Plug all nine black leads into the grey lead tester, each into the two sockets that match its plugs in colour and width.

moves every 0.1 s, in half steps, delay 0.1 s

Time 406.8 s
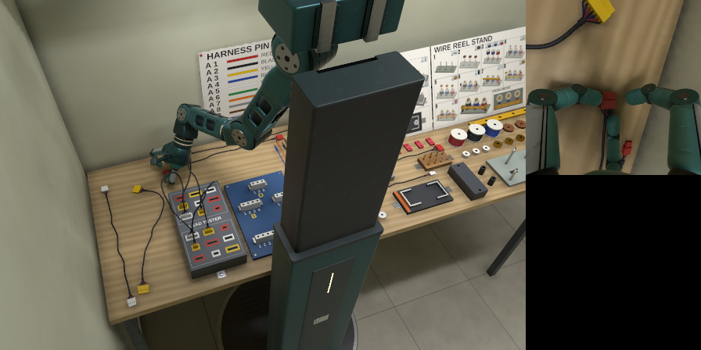C548 R419787507453587517488475596035t500475636i523513637m478513636e491710473

R503496496
R502484500
R502472498498502500500
R502462500485514503500
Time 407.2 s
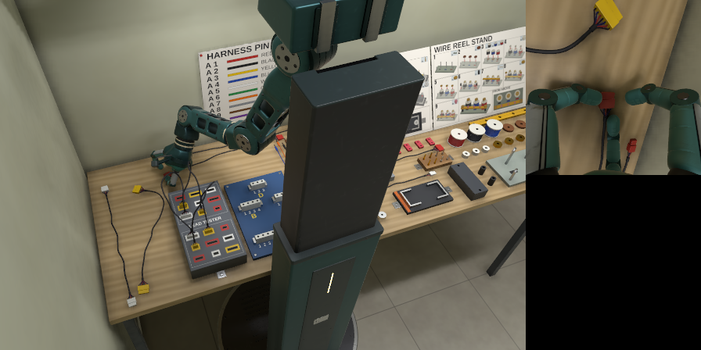C548 R420785505453587517488475596036t500474637i523513637m477513636e493711471

R501454504472528507500
R503448507462536509500m501500500
R505446507455538510500
R508454503454538508500
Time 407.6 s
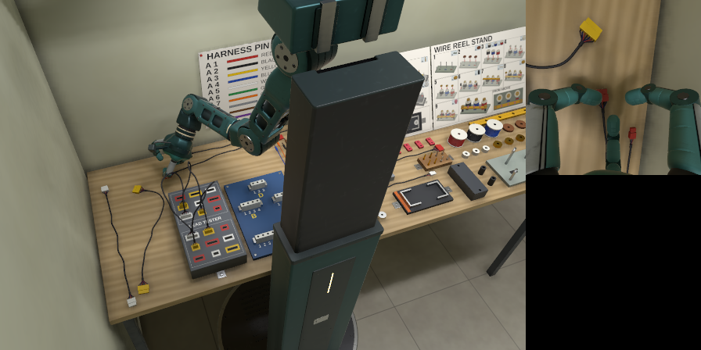C548 R421776505452587509507493600036t500474637i523513637m477513636e496712472

R510464500455540504500
R514478499455540500500
R516490499454540496500
R518504499455540492500
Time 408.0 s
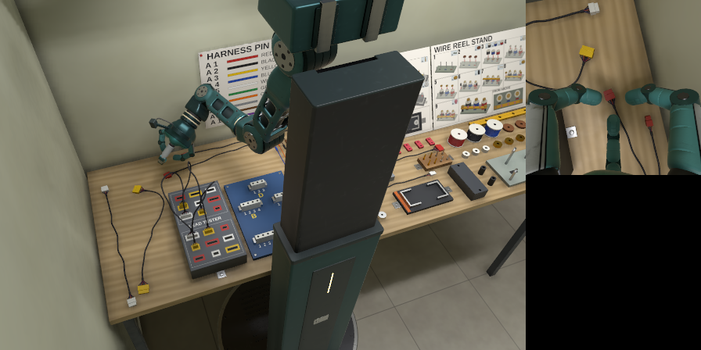C548 R423768505449586494535527590035t500474637i523513637m478513636e499712473

R520518502457540488500
R520532502460540485500
R518538503463538481500
R512532502473530483500
